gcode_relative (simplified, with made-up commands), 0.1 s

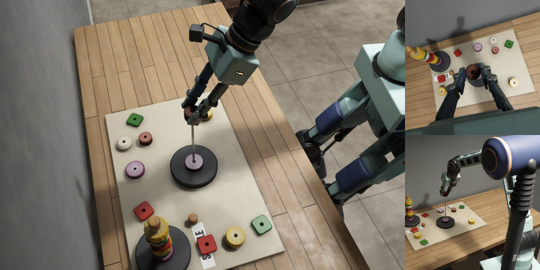R 626 174 267, 49 9 -87, 18 -98 0, 35. Base. Camera 660 651 844, -6 -57 -82, -99 11 0

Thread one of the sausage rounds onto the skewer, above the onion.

G91 G1 X0.4 Y0.0 Z-4.3 A0.0 B0.0 C0.0 S34.0
